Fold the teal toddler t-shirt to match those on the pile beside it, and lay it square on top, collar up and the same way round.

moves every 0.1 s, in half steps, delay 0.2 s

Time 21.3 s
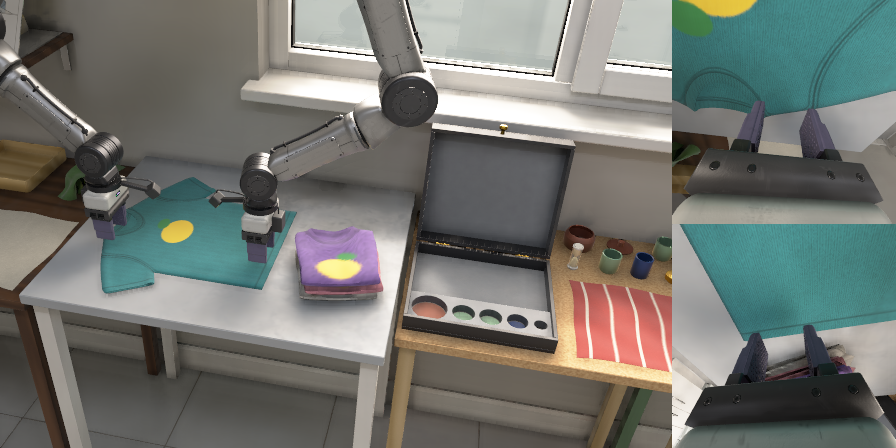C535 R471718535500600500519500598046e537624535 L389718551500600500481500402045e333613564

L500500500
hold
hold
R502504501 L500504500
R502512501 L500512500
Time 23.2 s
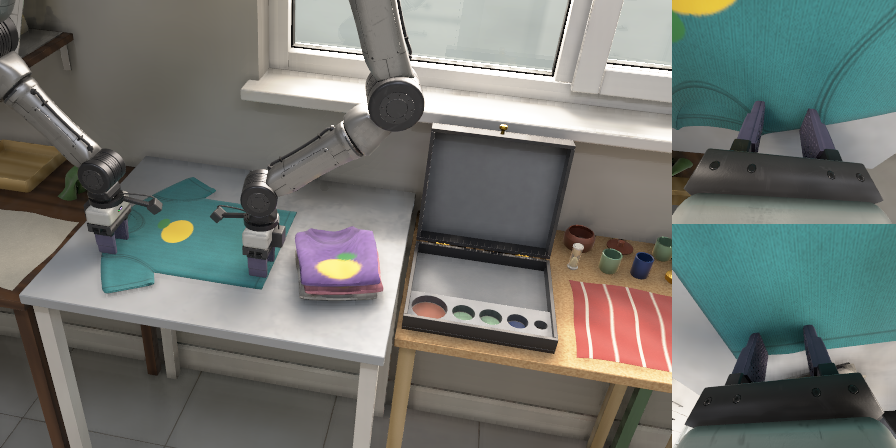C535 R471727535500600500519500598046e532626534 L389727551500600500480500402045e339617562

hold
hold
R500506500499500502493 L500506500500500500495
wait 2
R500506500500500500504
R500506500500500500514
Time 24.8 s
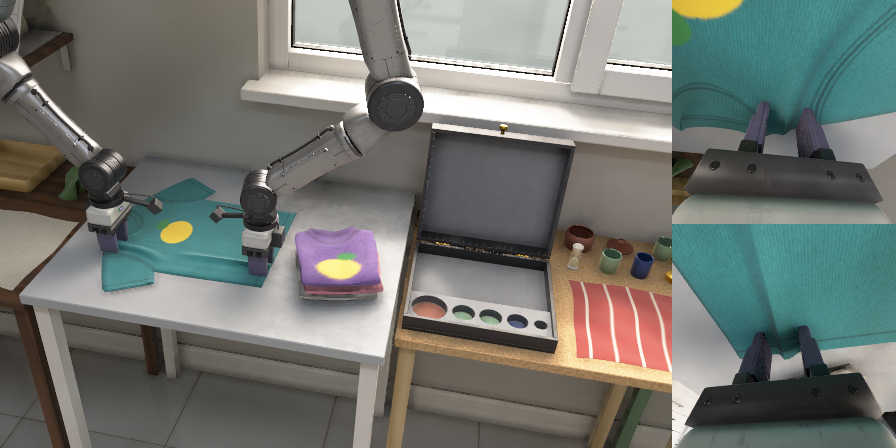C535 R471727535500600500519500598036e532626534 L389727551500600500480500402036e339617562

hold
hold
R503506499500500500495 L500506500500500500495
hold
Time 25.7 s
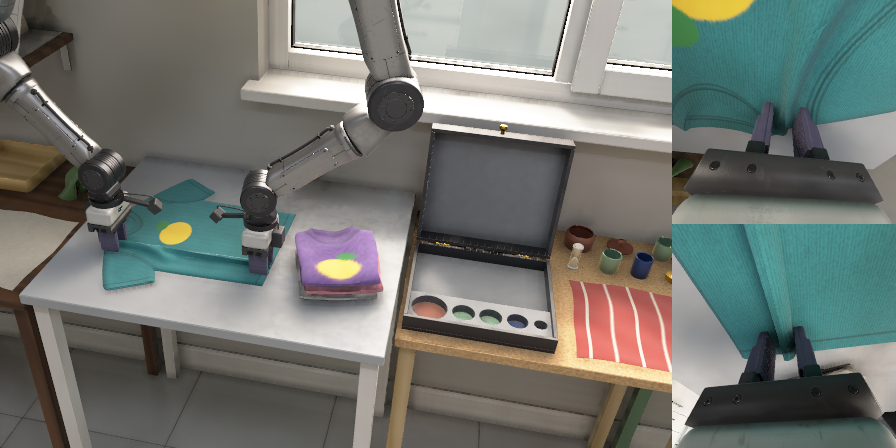C535 R471727535500600500519500598027e532626534 L389727551500600500480500402027e339617562

hold
R503506499500500500496 L498506499500500500496
hold
R503506499500500500494 L498506499500500500494
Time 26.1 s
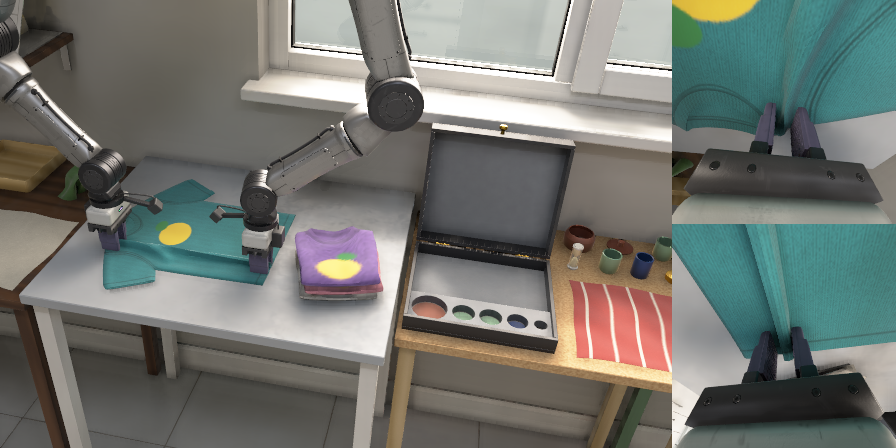C535 R471727535500600500519500598019e532626534 L389727551500600500480500402018e339617562

hold
hold
hold
R503506499500500500496 L499506497499500502497
L499506497499500502497
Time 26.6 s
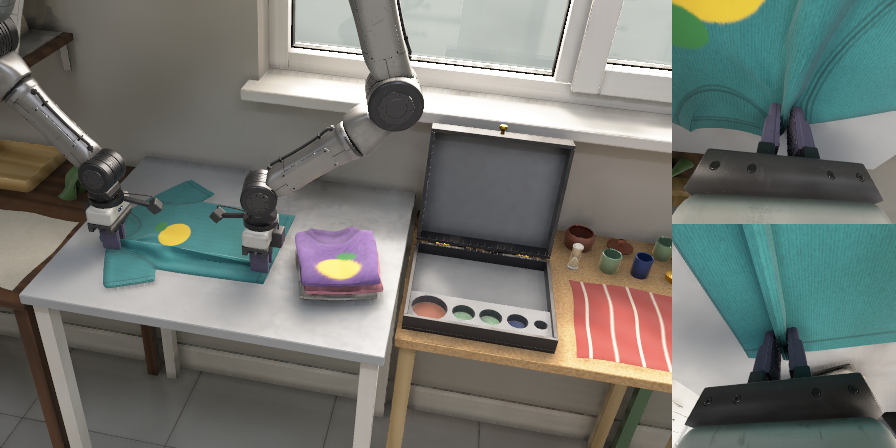C535 R471727535500600500519500598013e532626534 L389727551500600500480500402013e339617562

L498506499500500500497
hold
R504506502500500500497
R504506502500500500504
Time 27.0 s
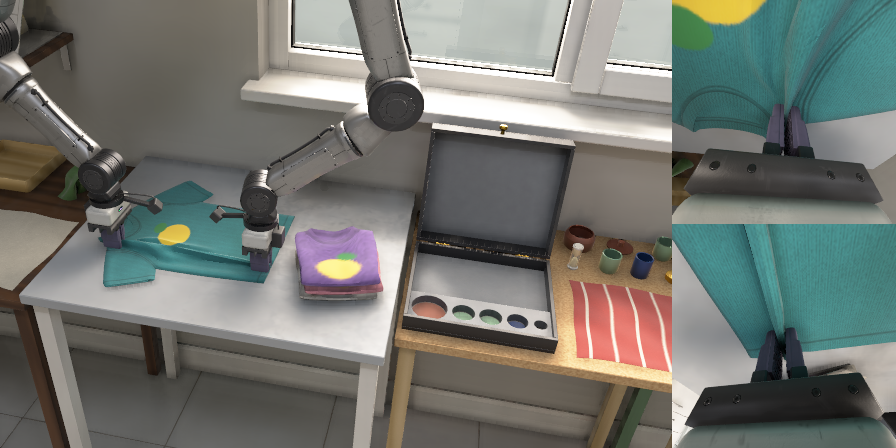C535 R471727535500600500519500598009e532626534 L389727551500600500480500402005e339617562

R503506499500500500490
hold
hold
hold
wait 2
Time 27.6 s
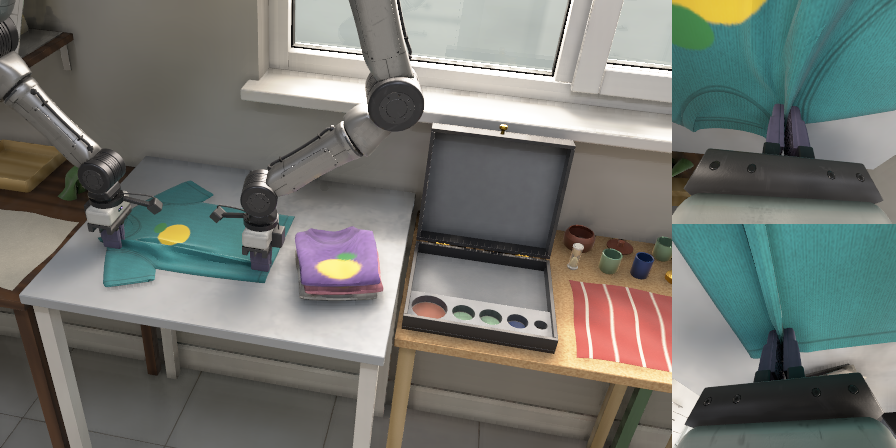C535 R471727535500600500519500598005e532626534 L389727551500600500480500402005e339617562

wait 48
R503500499 L498500499499500502500
R503494499 L498494499
R503486499 L498486499497500501500
R500480500498500499500 L500478500
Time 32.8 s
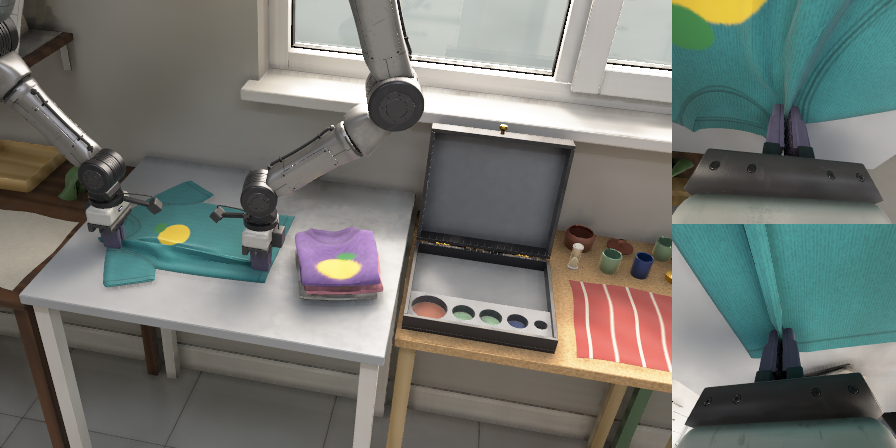C535 R471727535500600500519500598004e532626534 L389727551500600500480500402005e339617562

R500472500 L498472499
R500468500497500501500e520490509 L499468497497500501500
R502462496497500501500e523490508 L500462496
R499456497e524490506 L499456497497498501500
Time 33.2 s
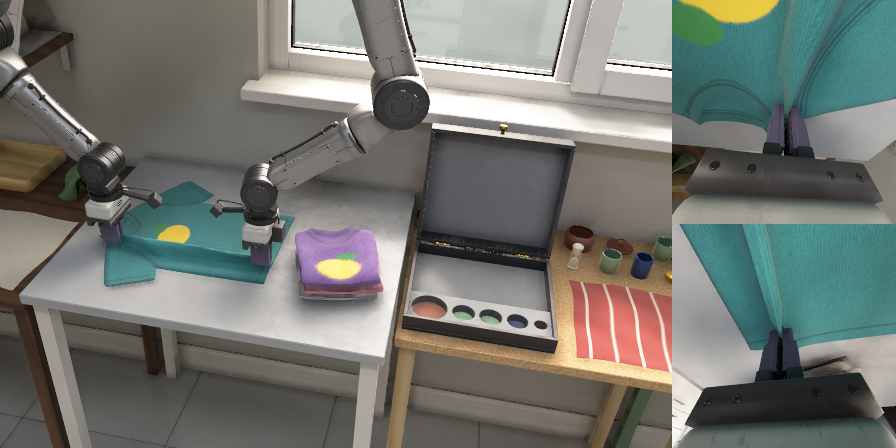C535 R471723535500600499519501598004e535625534 L389723551500600499480499402005e336616563

R499450493496500500500 L498450495497498501500
R500448491 L497448492495500502500
R501446494496500500500 L499446493
R499446493 L498446490496500500500
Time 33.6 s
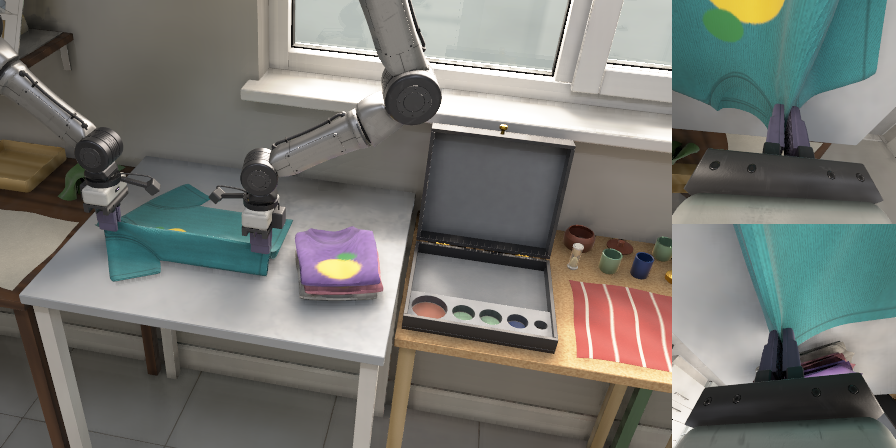C535 R471714534499600497519503598004e540623536 L389713550499600497481497402005e331612564

R498446490494500499500 L497446488493498501500
R497446488491500500500 L497446488490498502500e480478515
R496446485490500502500 L498446486490500502500
R496446480489500504500 L497446483490500502500
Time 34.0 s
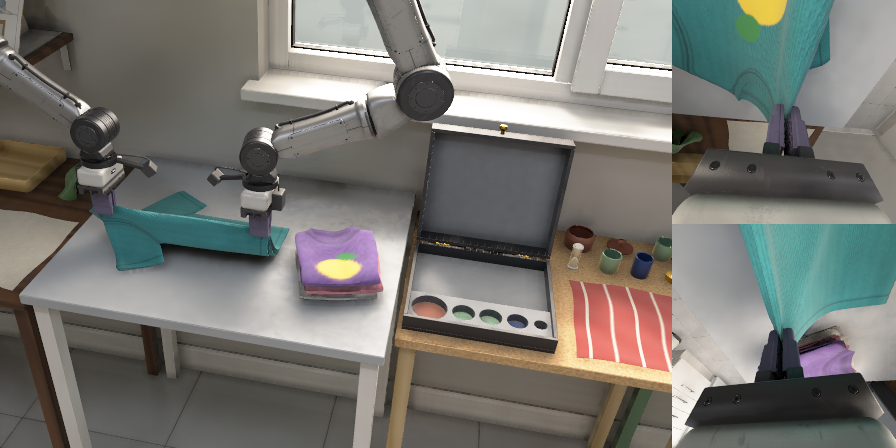C535 R471702533499600494519506598004e545621535 L388702548498600493481493402005e325607565

R495446476488500503500 L495446476488500503500
R495446476488500501500 L495446476488500503500
R495448476488500501500 L495448476488500501500
R494448473488500501500e508494501 L494450473490500502500
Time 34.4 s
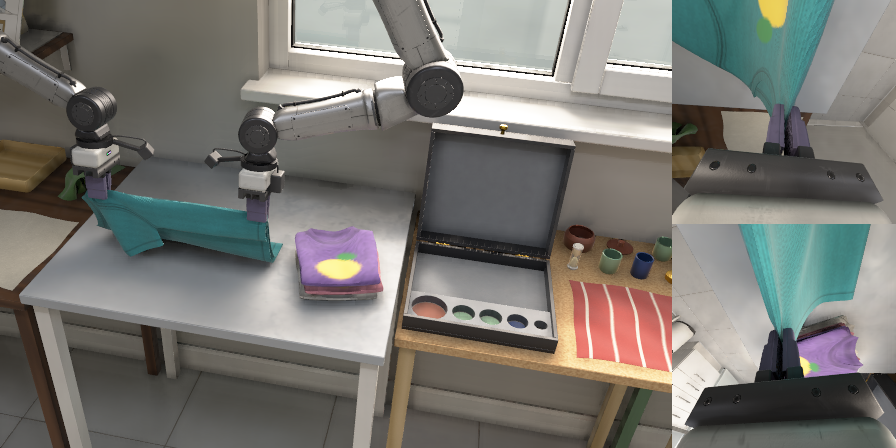C535 R470691529497599487519514597004e549619535 L388691545497599486482486403005e321603567

R493448471488500501500 L493448471488500503500
R494448469488500503500 L494448469488500503500
R493448462486500502500 L492448464486500502500
R493450462486500502500 L492450459486500502500
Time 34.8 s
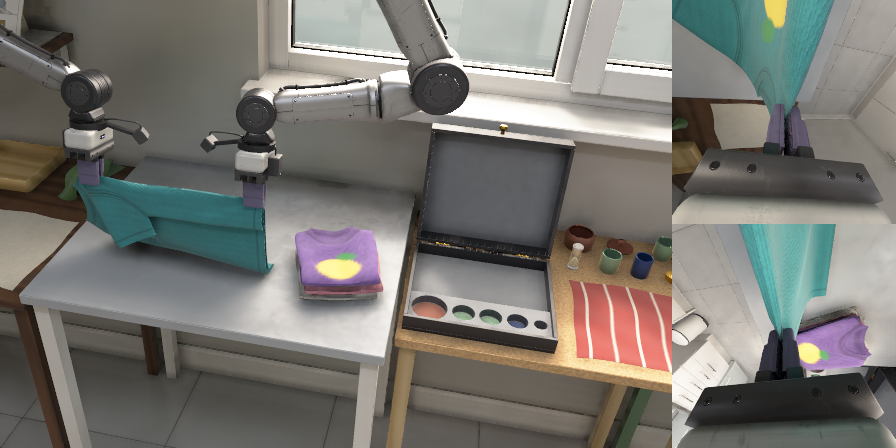C535 R469681524496598480519520596004e550617534 L387681540495598479482479404005e318599567

R489450460486500502500 L490450458486500502500
R490452458486500502500 L492452459488500503500
R492454459486500502500 L492454459488500503500
R493458462486500502500 L493458462488500503500
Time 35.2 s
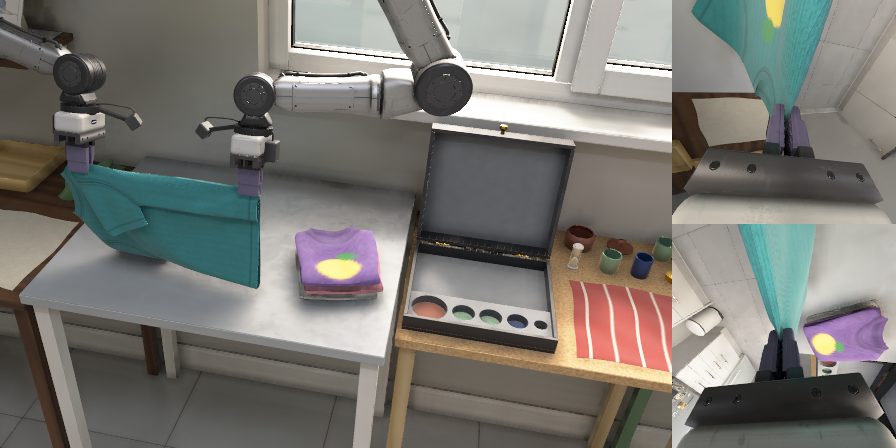C535 R468670517494596471518529594003e551617532 L385670533494595470482469406005e315596566

R492460464488500503500 L492460464488500503500
R492464464488500503500 L493464466488500503500
R493466466488500501500 L493466466488500501500
R494468469488500501500 L492468468488500501500
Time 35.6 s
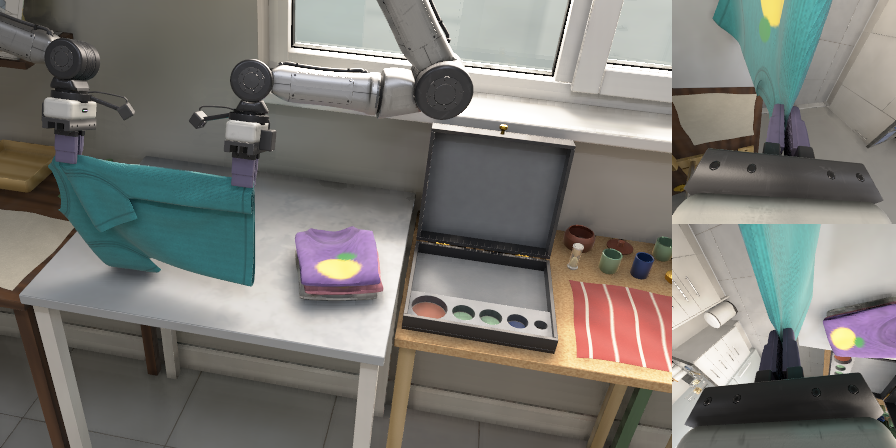C535 R466660508493592461518539590003e551617528 L384660524492592461483460410005e313594564

R493470471490500502500 L493470471488500501500
R494476473490500502500 L494476473490500502500
R495480476490500502500 L496480479492500503500
R496482479491500500500e496502498 L496484480493500501500
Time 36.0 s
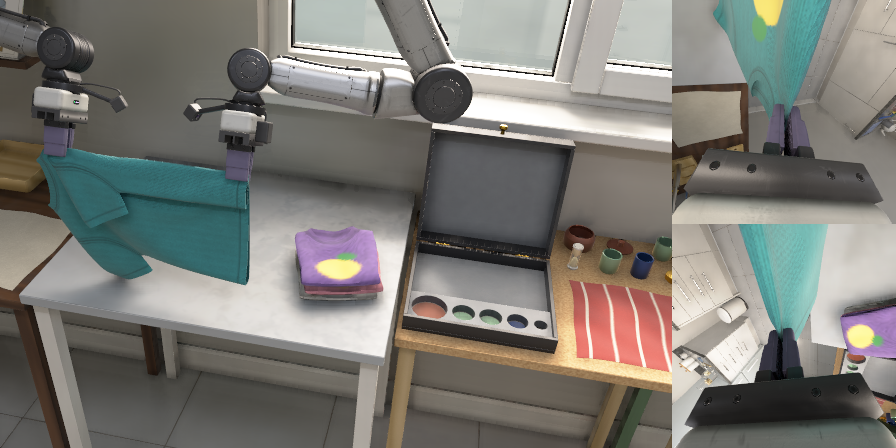C535 R464653501491589455517546587003e550618525 L382653517491588454484453413005e311592562

R498486484493500501500 L497486483493500501500
R497490488 L496488485
R498494490496500500500 L498492490497500501500
R499494493 L499496493497500501500e502502505
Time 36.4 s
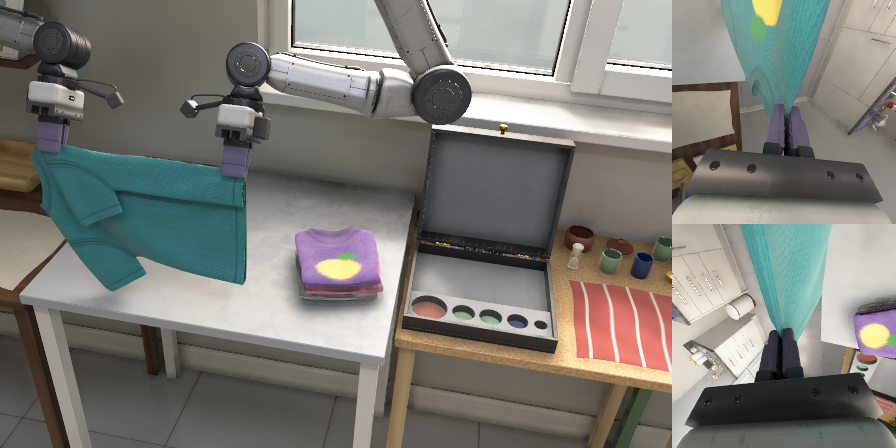C535 R464650497491586450517551585003e549618524 L382650513490586450484449416005e311592561

R499498497497500501500 L499498497
hold
hold
hold
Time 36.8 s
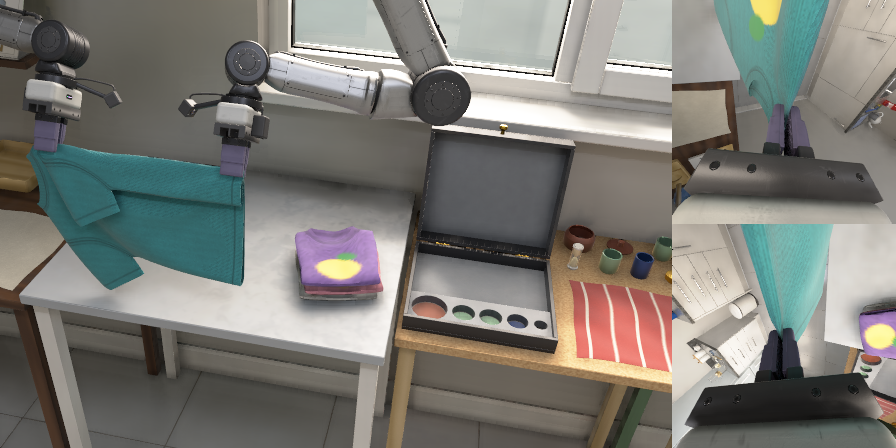C535 R463649496490585448517553583003e549618523 L381649511489585448485447417005e311592561

R502500501
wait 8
R501502503 L501502503
R501506507 L501506507
R503512512 L503512512
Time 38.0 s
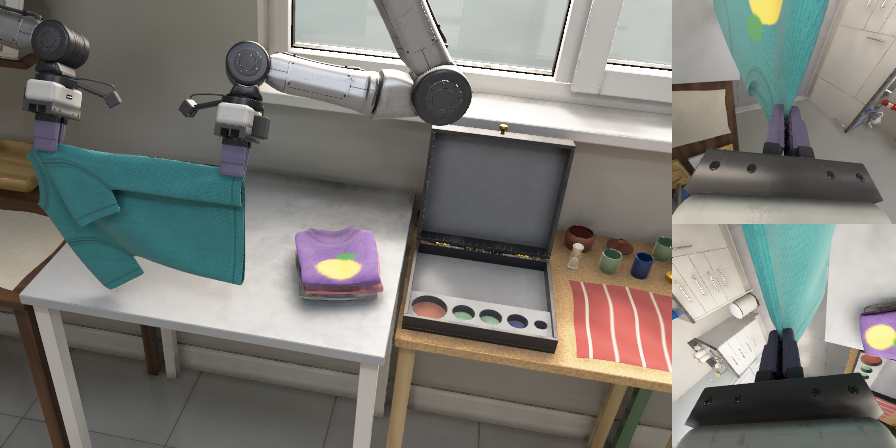C535 R463649496490585448516553583003e549618523 L381649511489585448485447417005e311592561

R504516515 L503514517
R504518520 L504518520
R503520523 L505522524
R505526528 L506526527500502500500
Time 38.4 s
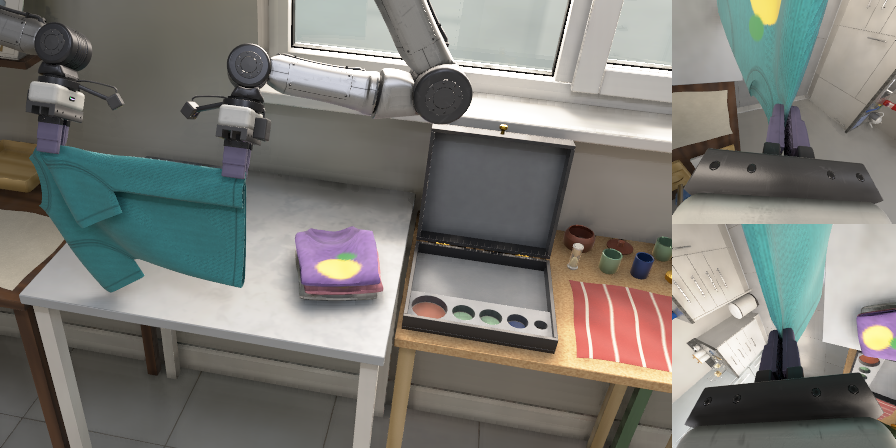C535 R464650497490585448517553583003e550618525 L382650513489584448485446417005e311592562

R506530531 L506528531
R507530534 L508532536501500498500
R508532536 L507534538
R509534539 L507534538
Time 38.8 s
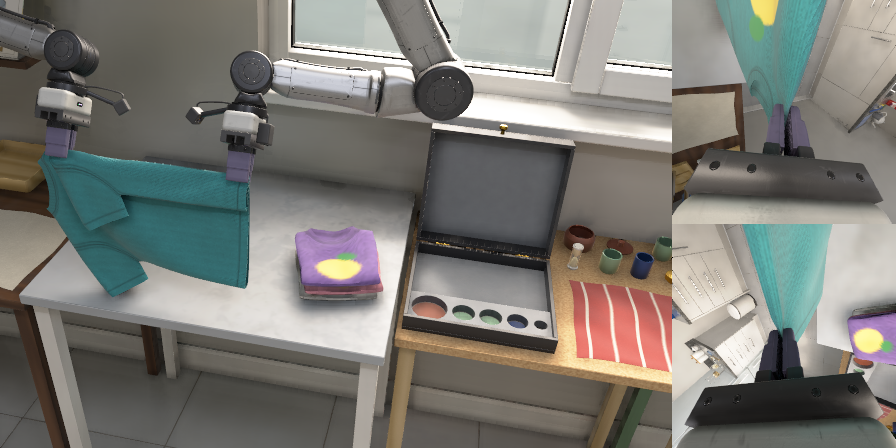C535 R465655502490585448516553583003e551617528 L383655518489585448484447417005e313593565

R509536539 L507534538
R509534539 L509534539
R507534538 L509534539
R509532539 L509534539498502499500
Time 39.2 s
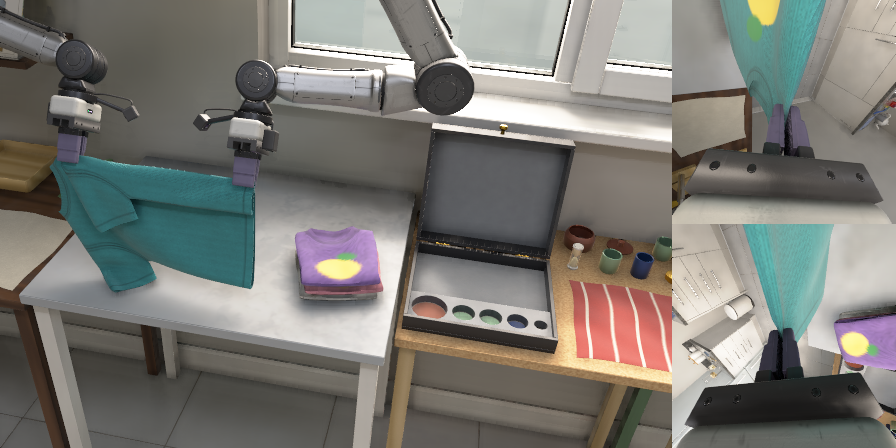C535 R466662510490585448516553583003e552616533 L384662525490585448484447417005e315595569

R509532539 L508534541
R508532541 L508532541
R507534538497500501500 L509532539
R507534538 L506532540497500501500
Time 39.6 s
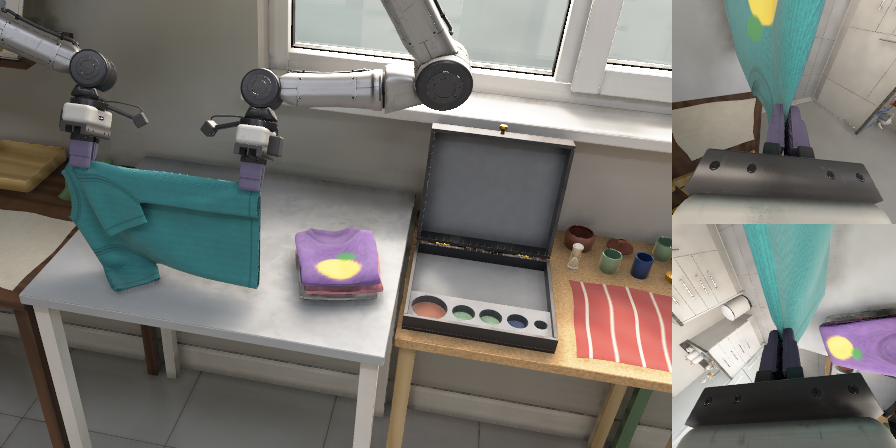C535 R468670519490585448516553583003e553616537 L386670535490584447483446417005e318597573

R508534541 L506534540
R508534541 L509534539
R510534537 L509534539
R510534537498500499500 L507534538
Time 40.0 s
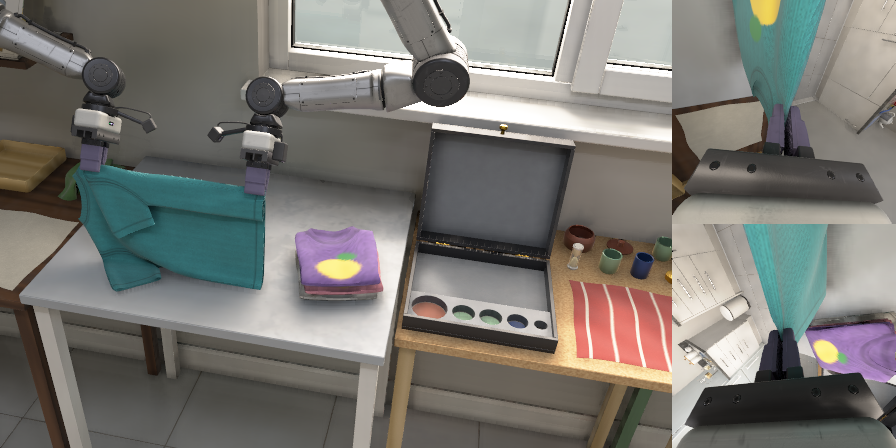C535 R469677527490584447516554583003e552616541 L387677543489584446483445418005e321599576

R509534539 L507534538
R507534538 L507534538
R507534538499500502500 L509536539500500500500
R507536538 L508536536
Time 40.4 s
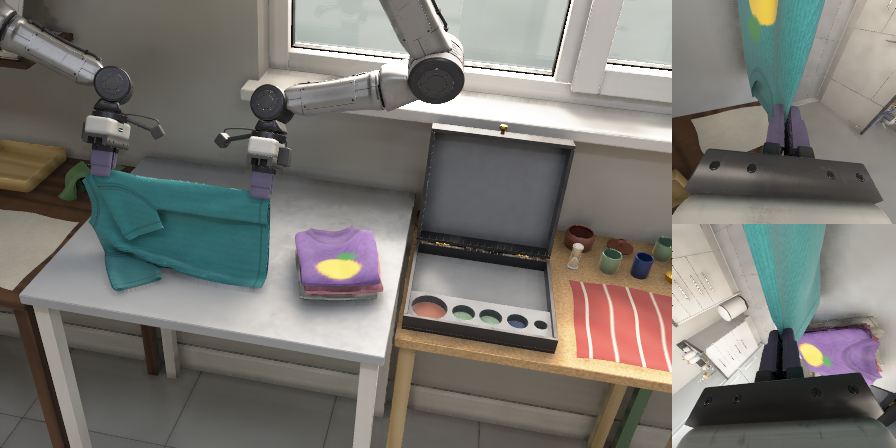C535 R471684535490584446516555582003e551616544 L389684551489583446483445418005e325602579

R509536539 L508536536497500501500
R508536536 L507536538
R508536536 L507536538
R508536536498500499500 L508536536
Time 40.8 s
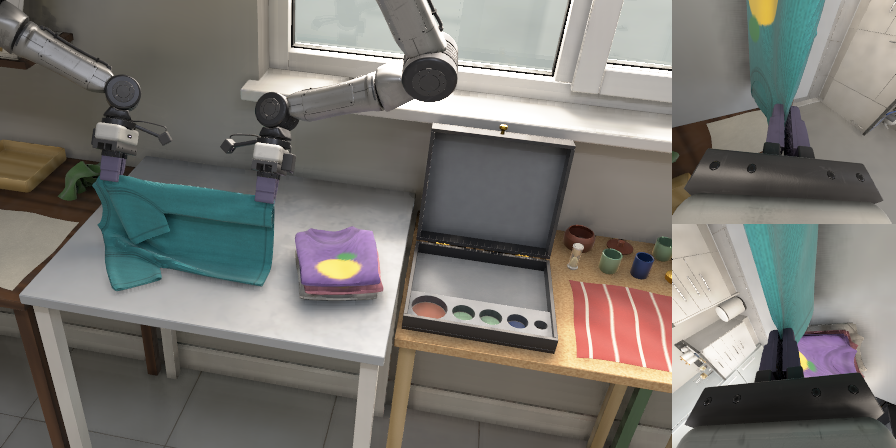C535 R473691543489583446516555582003e548617548 L390691558489583445483444419005e330605582

R508536536 L506536536
R508538536 L508536536
R507538534 L506538536
R507538534497500501500 L507538534498500499500e534514517
